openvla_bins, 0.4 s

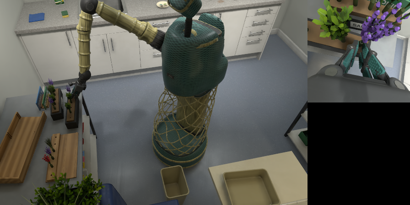R -616 -55 1880, -52 63 58, -16 -74 66, 13. Base. Camera 1463, -2 -67 -74

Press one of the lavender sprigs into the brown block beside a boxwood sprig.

128 126 126 128 127 129 9 128 128 128
